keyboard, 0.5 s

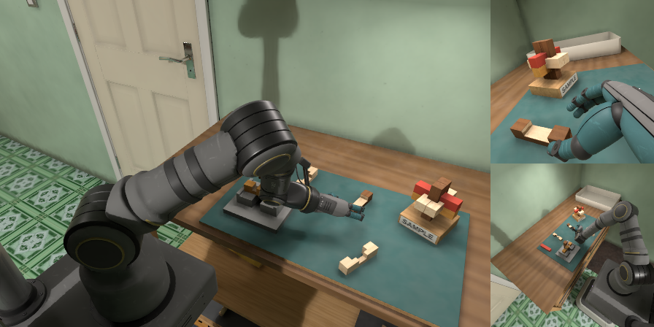R 236 586 629, 59 55 58, 70 0 -71, 47, tips 13 9 105, 18 69 106, 3 69 105. Base. Camera 1462, -2 58 81, 100 4 0

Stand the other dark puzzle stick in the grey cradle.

> d10 f23 w9 x17 thumb 0 9 0 index 0 -9 0 middle 0 -10 0
